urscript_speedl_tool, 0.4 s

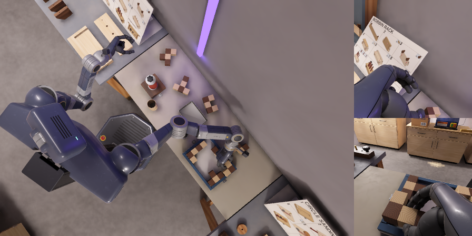R 290 1383 -132, 34 84 -42, -80 3 -60, 28, tips 15 26 124, 24 68 125, 6 69 125, -10 43 56, -22 42 51. L -236 1195 488, 82 57 8, 10 0 -100, 39, tips 15 -20 124, 24 -74 126, 6 -73 125, -10 -40 66, -21 -39 59. Base. Camera 1457, 0 100 9, 100 0 0

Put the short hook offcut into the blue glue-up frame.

speedl(in_tool([-0.028, 0.011, 0.027, 0.01, 0.01, 0.01]), a=5) # right
rq_move(219) # right
set_thumb([0.000, 0.000, 0.000]) # right
set_index([0.000, 0.000, 0.000]) # right
set_middle([0.000, 0.000, 0.000]) # right
set_ring([0.000, 0.000, 0.000]) # right
set_little([0.000, 0.000, 0.000]) # right
speedl(in_tool([0.000, 0.000, 0.000, 0.00, 0.00, 0.00]), a=5) # left
rq_move(150) # left
set_thumb([0.000, 0.000, 0.000]) # left
set_index([0.000, 0.000, 0.000]) # left
set_middle([0.000, 0.000, 0.000]) # left
set_ring([0.000, 0.000, 0.000]) # left
set_little([0.000, 0.000, 0.000]) # left
set_base([0.000, 0.000, 0.000])
